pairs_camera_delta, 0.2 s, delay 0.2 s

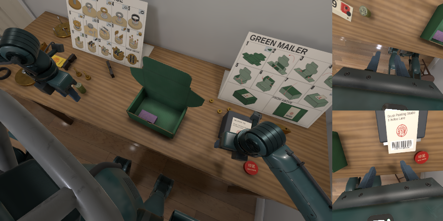R 218 132 540, -1 34 94, 97 25 -8, 69. L -331 -52 530, -3 43 90, 93 35 -13, 40. Base. Camera 648, 3 -43 -90

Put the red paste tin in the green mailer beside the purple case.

R: position x=+89 y=+46 z=-8 rotation rx=+1.7 ry=-1.0 rz=-3.6 | L: position x=+0 y=+0 z=+0 | base forward=+0 left=+0 turn_left=+0.0
